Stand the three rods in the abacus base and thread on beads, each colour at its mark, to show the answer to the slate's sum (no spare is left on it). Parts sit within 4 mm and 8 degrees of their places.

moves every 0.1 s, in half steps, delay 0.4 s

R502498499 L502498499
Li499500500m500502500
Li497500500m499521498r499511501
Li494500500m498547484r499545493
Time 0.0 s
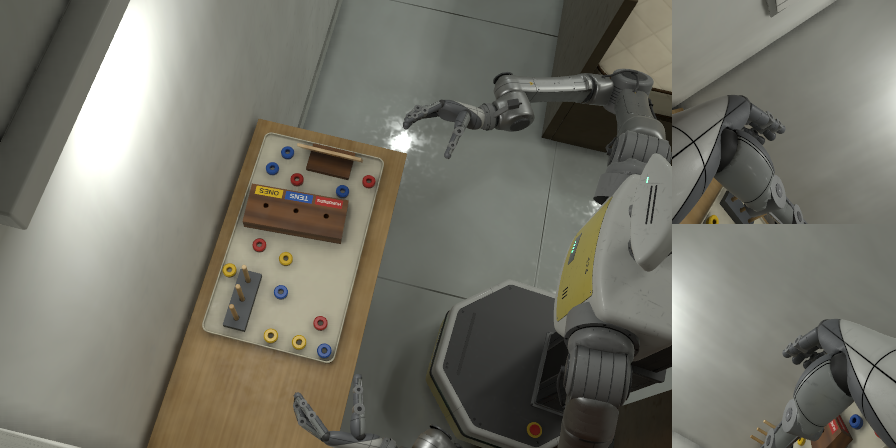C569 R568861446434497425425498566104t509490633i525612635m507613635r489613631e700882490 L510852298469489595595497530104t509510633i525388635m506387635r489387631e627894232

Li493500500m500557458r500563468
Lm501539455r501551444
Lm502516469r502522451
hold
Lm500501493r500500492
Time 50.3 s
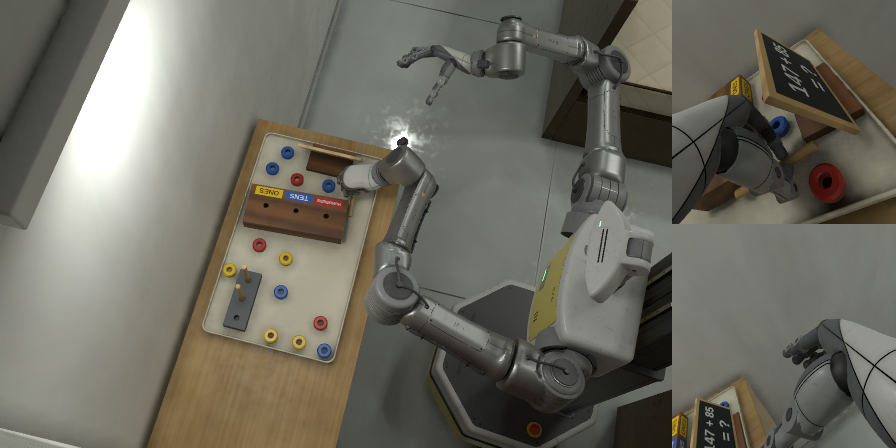C569 R564877494428557460449496586104t509490633i525612635m506613635r489613631e690887510 L529928442500600500599500488000t518458623i518435624m507452573r489455564e545866349

L499474487
L501472486
L499470482
L495468480
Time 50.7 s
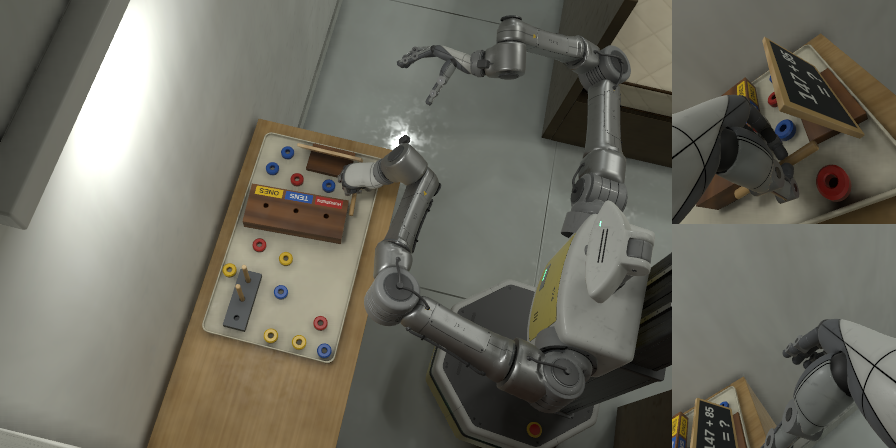C569 R564877494428557460449496586104t509490633i525612635m506613635r489613631e690887510 L529923441500600500599500488000t518458623i518435624m507452573r489455564e545863348

L493464479503504498500
L493462479510508497500e488482463
L492468482513510495500
L491472484515512494500
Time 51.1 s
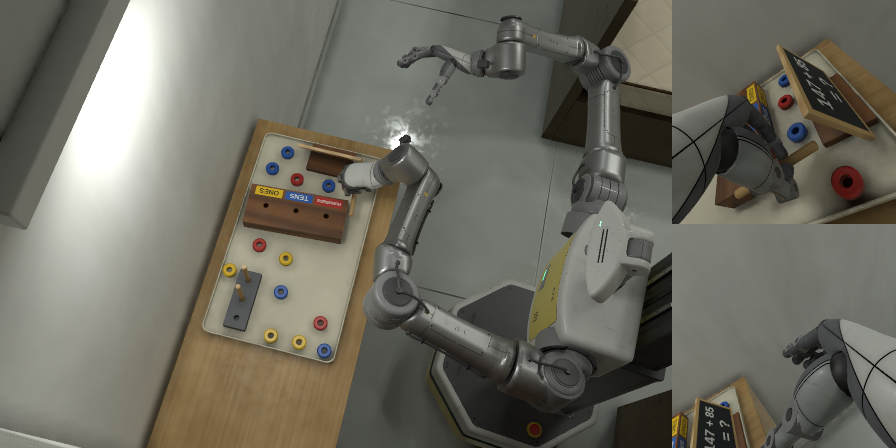C569 R564877494428557460449496586104t509490633i525612635m506613635r489613631e690887510 L529918438500600500599500488000t518458623i518435624m507452573r489455564e544860345

L490476487517514493500
L491478489517516493500
L490478487517516493500
L490476487517516493500
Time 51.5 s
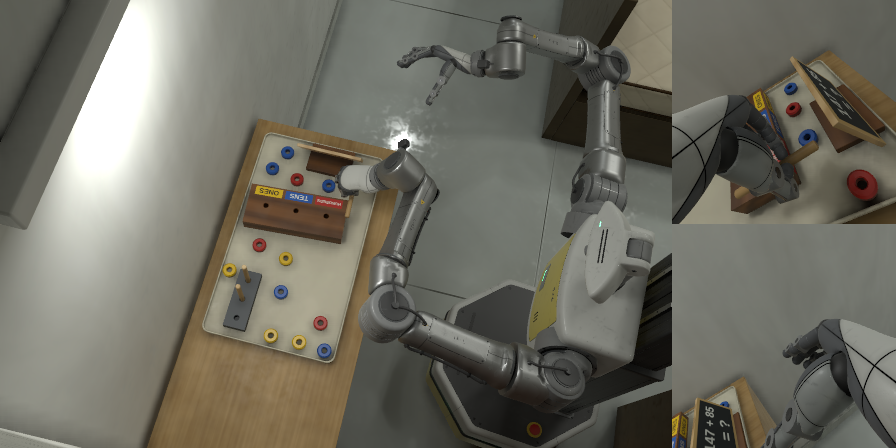C569 R564877493428557460449496586104t509490633i525612635m506613635r489613631e690887510 L527911435503600508598498482000t518458623i518435624m507452573r489455564e541857337

L490476487518514492500
L490478487518514492500
L490478487518516492500
L490476487518516492500t499497499r500500501
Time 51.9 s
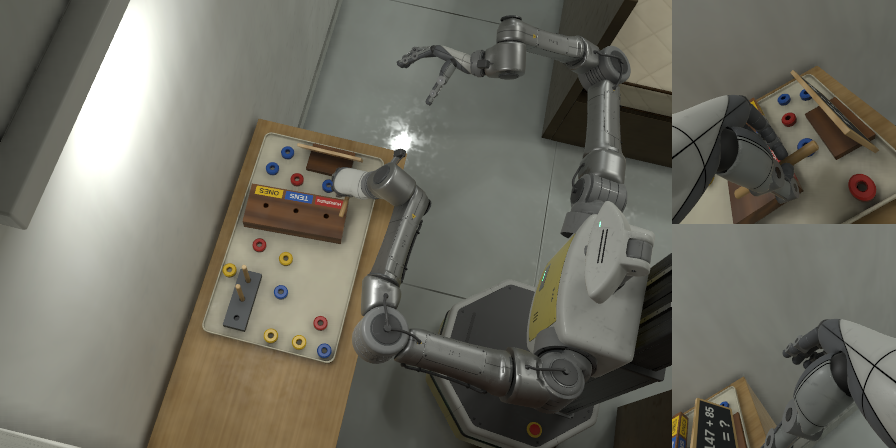C569 R564877494428557460449496586104t509490633i525612635m506613635r489613631e690887510 L525906433510598519595496470000t518458623i518435624m507452573r489455564e538858326

L490476487519516494500t499497499
L490476487519516494500t499497499
L490476487518516492500t499497498
L488476486518516492500t499497498
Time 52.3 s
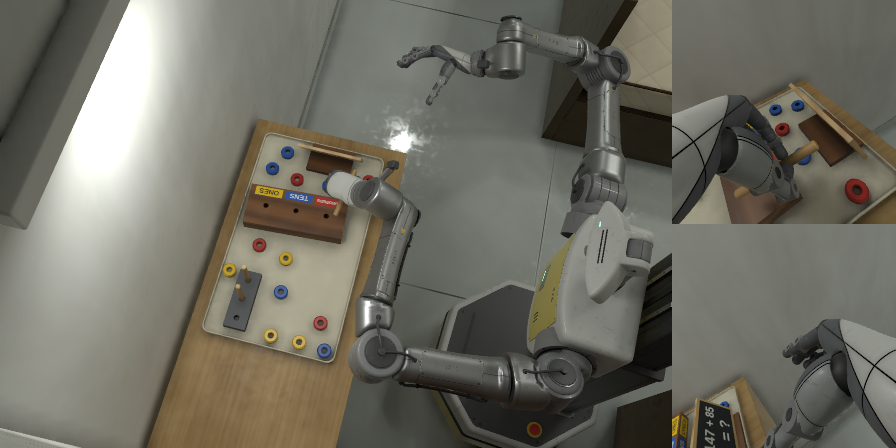C569 R564877493428557460449496586104t509490633i525612635m506613635r489613631e690887510 L523901431518594530591495458000t518458623i518435624m507452573r489455564e535862316

L489476488518516492500t499497499e498514469
L489478488518516492500t499497499e499512470
L491486489518510492500t499497499
L492498491516504488500t499497499
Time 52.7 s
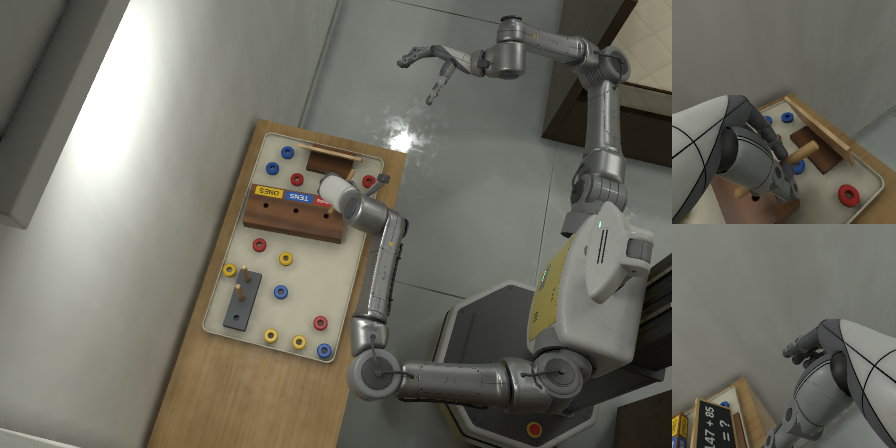C569 R564877493428557460449496586104t509490633i525612635m506613635r489613631e690887510 L521896429528588540585497447000t518458622i519435624m507452573r489455565e534865307

L491504489519502485500t499497499
L490506487522502483500t499497499
L489504485523502480500t499497499
L489506485525502479500t499497499
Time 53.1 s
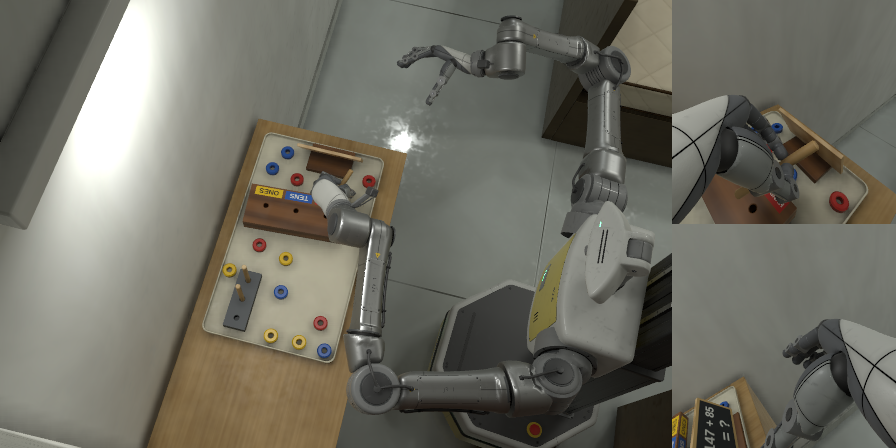C569 R564877493428557460449496586104t509490633i525612635m506613635r489613631e690887510 L519892428537580548579500439000t518458622i519435624m507452573r489455565e534868300

L489506485525502479500t499497499
L488506486525500479500t499497499
L489506488526500481500t499497499
L491506489524502482500t499497499
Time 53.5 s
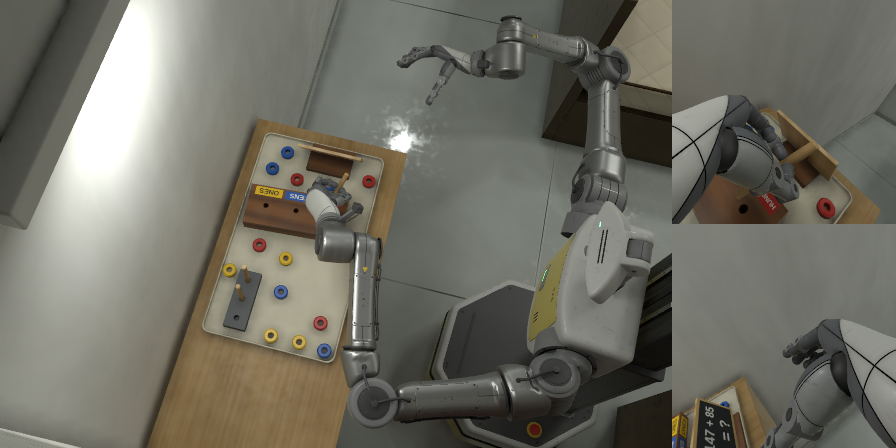C569 R564877493428557460449496586104t509490633i525612635m506613635r489613631e690887510 L517893426548565559578499438000t518458622i519435624m507452573r489455565e534877295

L490506487524502482500t499497499
L490506487524502482500t499497499
L490506487522502483500t499497499
L492506491522502483500t499497499
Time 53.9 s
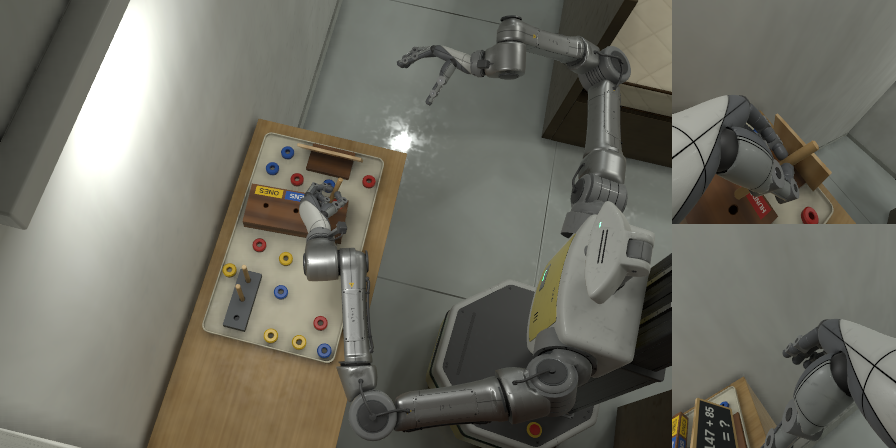C569 R564877493428557460449496586104t509490633i525612635m506613635r489613631e690887510 L514894424557545569578499437000t518458622i519435624m507452573r489455565e535887290

L492506491521502481500t499497499
L492508491520502482500t499497499
L496518493515500489500t499497499
L500528496510500494500t499497499
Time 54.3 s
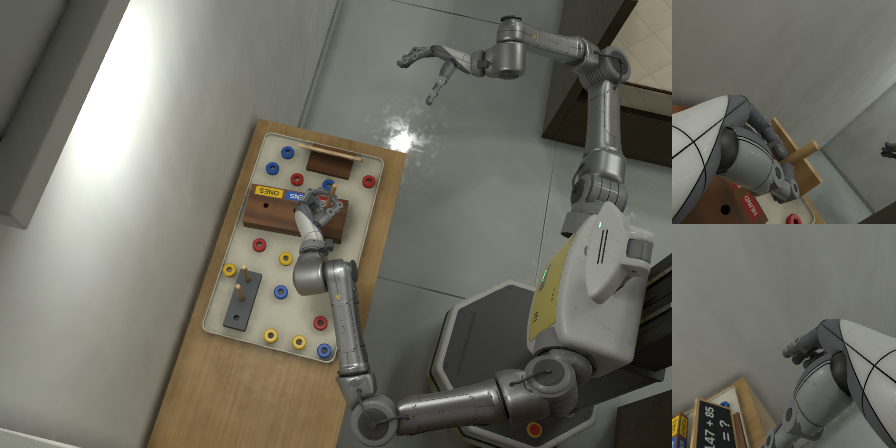C569 R564877493428557460449496586104t509490633i525612635m506613635r489613631e690887510 L512894422562525574577500436000t518458622i519435624m507452573r489455565e537899289

L500520496t499497499
Lt499497499
Lt499497499
Lt499497499
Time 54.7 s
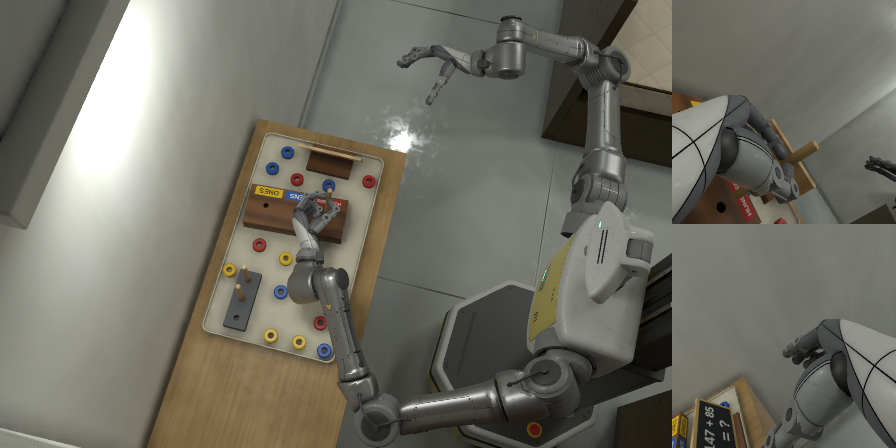C569 R564877493428557460449496586104t509490633i525612635m506613635r489613631e690887510 L511897421565509576576500435000t518458622i519435624m507452573r489455565e541911290

Lt499497499
L501502497499500498500t499497499
L499506498498500497500t499497499
L499508498497500495500t499497499e497494502
L500508496497500495500t499497499
L500508496498500497500t499497499
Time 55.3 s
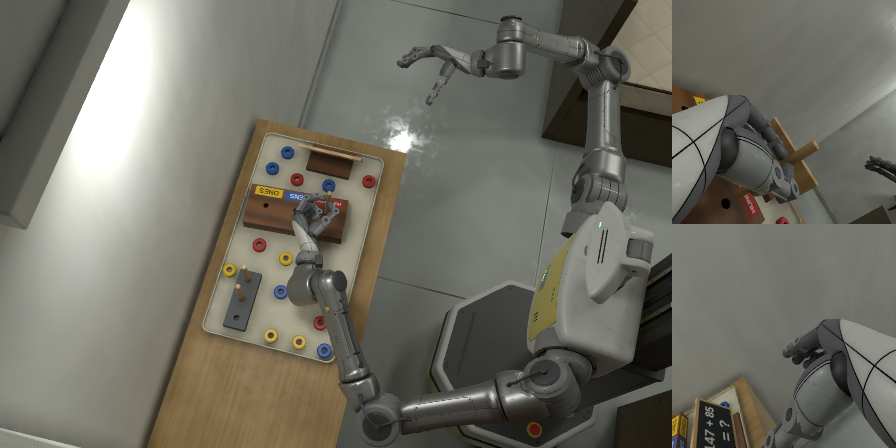C569 R564877493428557460449496586104t509490633i525612635m506613635r489613631e690887510 L510899421565507576576500435000t518458622i519435624m507452573r489455565e542914291

L499508498499500498500t499497499
L501510497t499497499
L501510497t499497499
L501512497t499497499
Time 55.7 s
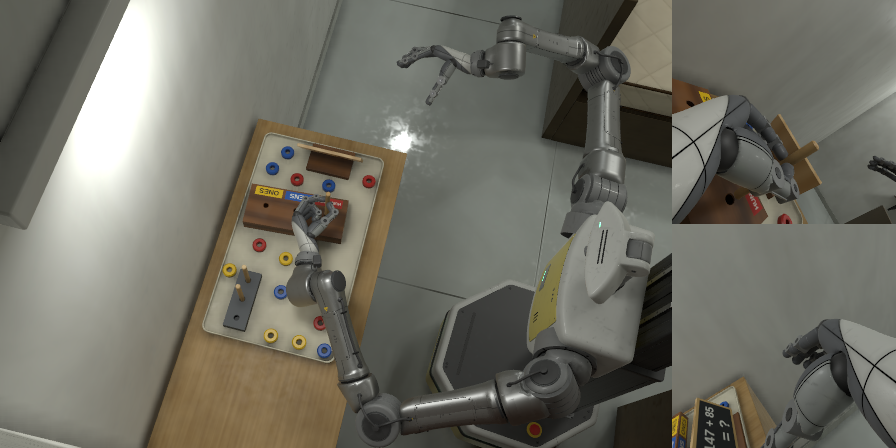C569 R564877494428557460449496586104t509490633i525612635m506613635r489613631e690887510 L510901420565506576576496435000t518458622i519435624m507452573r489455565e542913290

L502514499t499497499
L503516498t499497499
L502518496t499497499
L501520497t499497499
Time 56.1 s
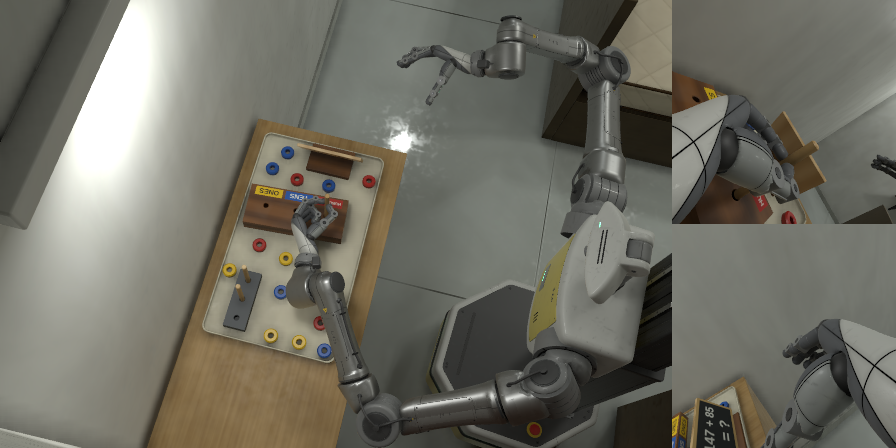C569 R564877494428557460449496586104t509490633i525612635m506613635r489613631e690887510 L510904420565506576576495435000t518458622i519435624m507452573r489455565e542915291

L501520497t499497499
L502514499t499497499
Lt499497499
Lt499497498
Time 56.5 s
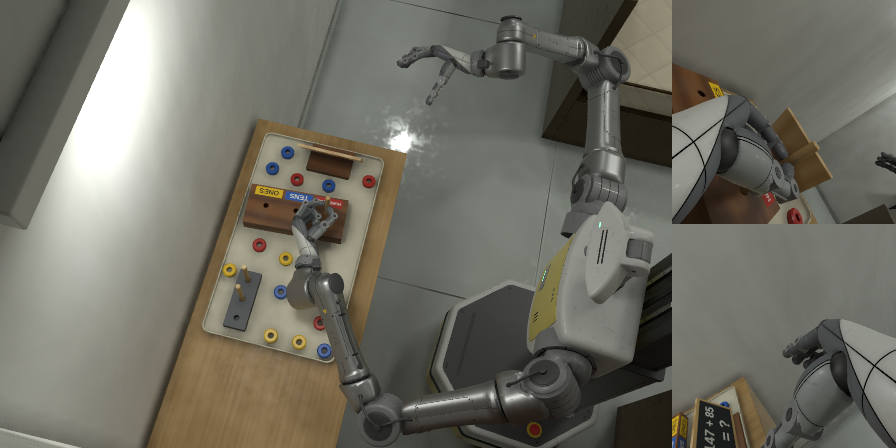C569 R564877494428557460449496586104t509490633i525612635m506613635r489613631e690887510 L510908420565506576576495435000t518458622i519435624m507452573r489455565e543918291

Lt499497498
Lt499496498
Ri499500500m500493500r500498500 L501498497t499496499
Ri496500500m499472494r499479500 Lt499496499
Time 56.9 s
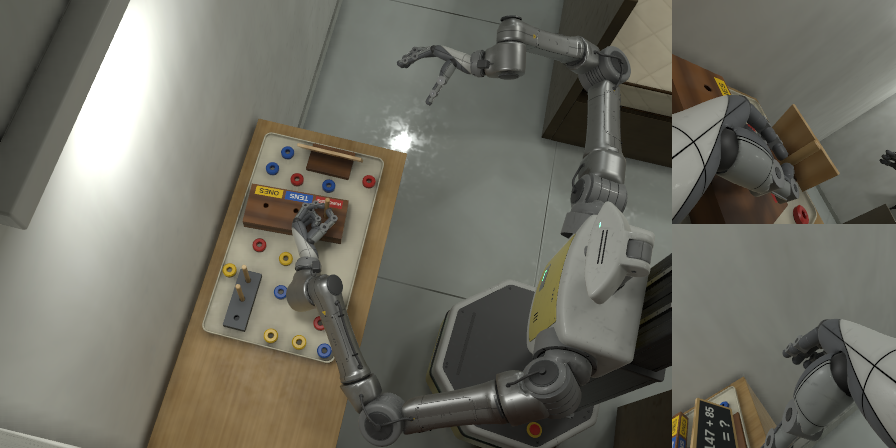C569 R564877493428557460449496586104t509490633i525612635m506613635r489613631e690887510 L510911420565506576576495435000t518458622i519436624m507452573r489455565e544920292

Ri493500500m499447474r499445485 Lt499496499
Ri493500499m500446451r500438458 Lt499496498
Rm501469459r501459445 Lt499496498
Ri498502499r502487459 Lt499496498
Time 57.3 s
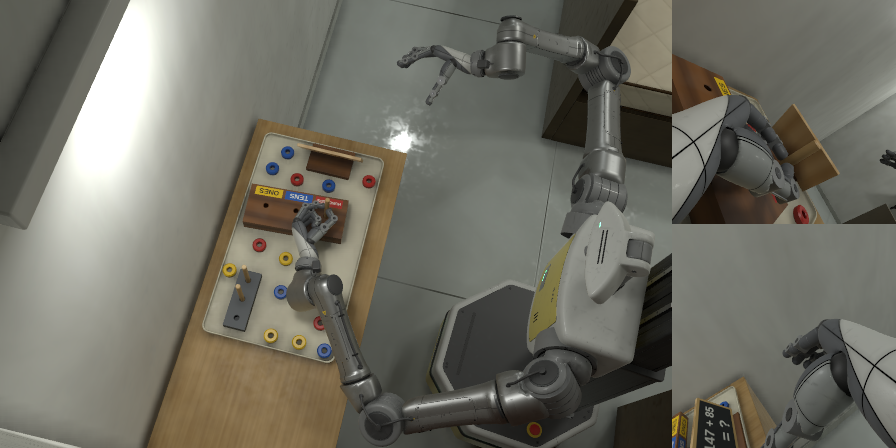C569 R564877493428557460449496586104t509490633i525612635m506611635r489613631e690887510 L510911420565506576576495435000t518458622i519436624m507452573r489455565e544920292

Lt499496499
Rm500499494r501500494 Lt499496499
R499498494t501504501i499500500r500500498 Lt499497499i500502499
R486498480500498500500t501507501i500496500 L503498498500498500500t500499500i500501500
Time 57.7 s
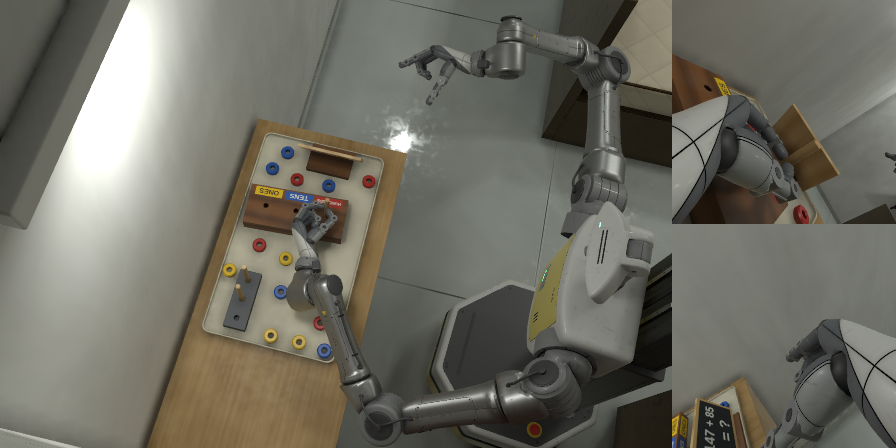C569 R564877493428557460449496586073t509490633i517608635m506549590r488545590e690887510 L510911420565506576576495435000t518458622i519436624m507452573r489455565e544920292

R470496464500496500500t501509500i500493500 L503498498500494500500t500501500i500499500
R452496444500496500500t501510500i500491500 L501498497500492500500
R440496431498494501500t502510500i500491500e414494510 L501498497502492499500t500501500i500499500
R431496424498494501500t502510500i500490500e395518509 L501498497502494499500t500502500i500499500
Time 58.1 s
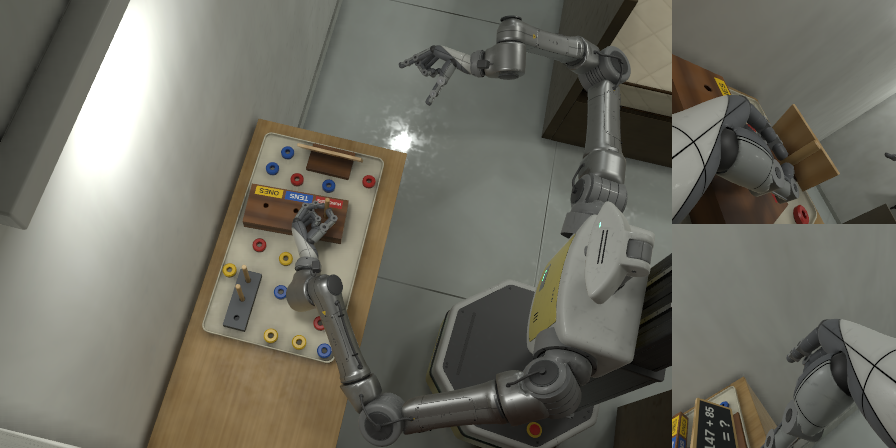C569 R564877493428557460449496586071t509491633i516609635m507547581r490544571e690887510 L510911420565506576576495435000t518458622i519435624m507452573r489455565e544920292

R429496421498494501500t502510500i500490500e378528501 L501496497500494500500t500503500i500497500
R427496417500492500500t502510500i500490500 L492484486t499509500i499494500m500500502r500501502
R427496417500492500500t502510500i500490500 L482466473500496500500t498511500i499491500m500501504r500501504
R427496417498494501500t501510500i500489500 L480444465496492500500t498513500i498490500m500501505r500501504e486446467
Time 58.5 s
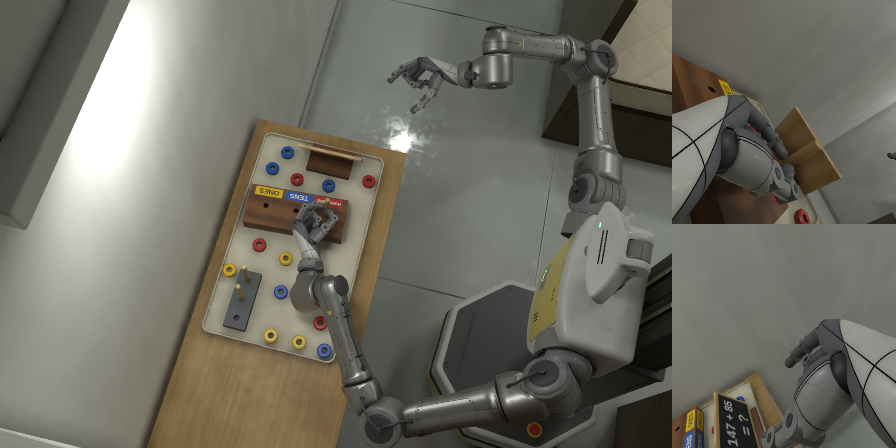C569 R554877482430557457446497584053t511504634i516598636m507547580r489544571e678883512 L510911420561506579579495439000t518459623i519434624m507452573r489455565e544918289

R431496420499494503500t501508500i500489500 L485426465492486502500t498512500i498490500m500500504r500501503e478404453
R442496432499494503500t501507500i500489500 L490424471490482503500m500500503r500500502e480388454
R451496443498494501500t501507500i500494500 L502428480489482501500i500497499e491426468
R454498448t500502500i501494499 L510430485489482501500i500500499r500500501e501486486
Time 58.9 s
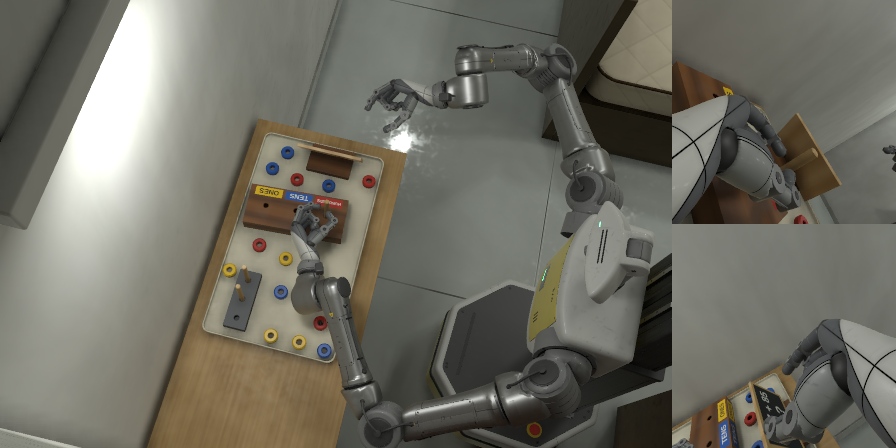C569 R538877465432557453442498581034t513516634i516585636m507547580r489544571e653888510 L507908418559506581581495442010t517467623i518428624m507453575r489456567e543915286

R444498438500496500500t500498500i500498500 L507420484489476501500t500501500i500501500
R432498426498494501500t500501500 L504404479488472502500
R429500421498492501500t500504500 L505394476486470503500
R429506421499492503500t501505500 L506392478483468503500
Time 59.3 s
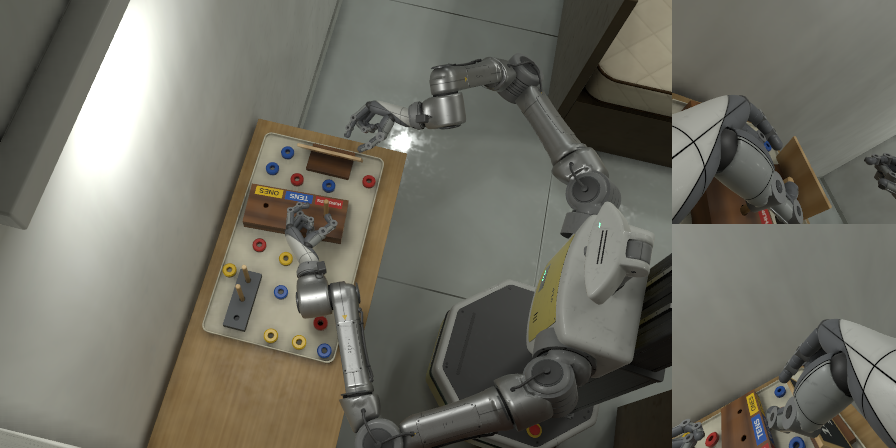C569 R525876450434556449438498578018t515526634i516572636m507547580r489544571e632891505 L504892412549513586587492452027t515478623i516418624m507453580r489456571e540895276

R430516422499494503500t501510498i501489497m500500499r500500499e424516440 L507394480483468503500e486422512
R432526426498494501500t500502500i499499499m500501500r500500501e433522439 L506394483483470503500e486408515
R434538429498494501500m500500501r500500501e443526440 L506396483483470503500e494404522
R438548432498494501500i499505501m500500501e450528441 L508396482483470503500e497402527
